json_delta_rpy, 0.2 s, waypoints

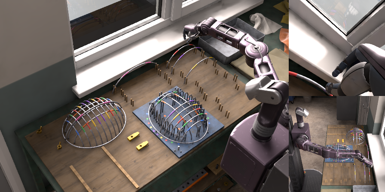R 718 -337 143, 18 -2 -98, 98 -12 18, 6, tips 12 26 104, 13 53 105, 6 37 62, -8 34 55, -18 33 50. Base. Camera -252 757 1269, 52 -45 -73, -63 -78 3

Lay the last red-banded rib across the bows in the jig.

{"arm": {"position": {"x": -0.3, "y": 0.9, "z": 0.2}, "rotation": {"roll": -0.1, "pitch": 0.0, "yaw": 0.0}, "thumb": {"thumb_x": -0.1, "thumb_y": 0.2, "thumb_z": 0.0}, "index": {"index_x": -0.5, "index_y": 0.3, "index_z": -0.3}, "middle": {"middle_x": 0.0, "middle_y": 0.0, "middle_z": 0.1}, "ring": {"ring_x": -0.1, "ring_y": 0.2, "ring_z": -0.6}, "little": {"little_x": -0.3, "little_y": 0.6, "little_z": -0.6}}}
